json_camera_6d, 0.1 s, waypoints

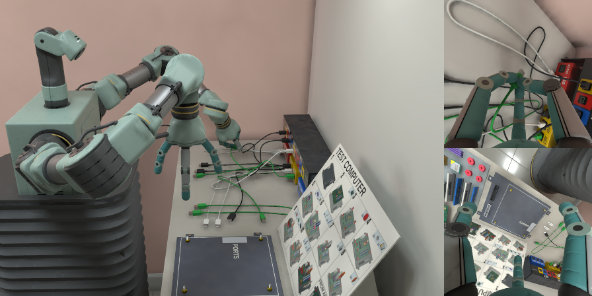R -79 65 1081, 0 91 41, -2 -41 91, 142, tips 0 -82 147, 71 41 147, -71 41 147. L 53 -9 1816, 32 54 78, 42 -81 39, 5, tips 0 6 142, 13 -2 144, -11 -3 144. Base. Camera 805, 0 -91 -41
{"right": {"position": [-0.079, 0.065, 1.081], "rotation": [-1.000, 0.011, -0.022, -0.025, -0.410, 0.912], "gripper": 0.142, "thumb": [0.000, -0.082, 0.147], "index": [0.071, 0.041, 0.147], "middle": [-0.071, 0.041, 0.147]}, "left": {"position": [0.053, -0.009, 1.816], "rotation": [-0.847, -0.203, 0.492, 0.425, -0.815, 0.395], "gripper": 0.005, "thumb": [0.000, 0.006, 0.142], "index": [0.013, -0.002, 0.144], "middle": [-0.011, -0.003, 0.144]}, "base": [0.000, 0.000, 0.000]}

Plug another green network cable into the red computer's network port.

{"right": {"position": [-0.079, 0.065, 1.081], "rotation": [-1.000, 0.012, -0.022, -0.025, -0.410, 0.912], "gripper": 0.142, "thumb": [0.000, -0.082, 0.147], "index": [0.071, 0.041, 0.147], "middle": [-0.071, 0.041, 0.147]}, "left": {"position": [0.154, 0.001, 1.828], "rotation": [-0.238, -0.387, 0.891, 0.617, -0.769, -0.169], "gripper": 0.011, "thumb": [0.000, -0.006, 0.134], "index": [-0.015, 0.008, 0.126], "middle": [0.014, 0.008, 0.126]}, "base": [0.000, 0.000, 0.000]}
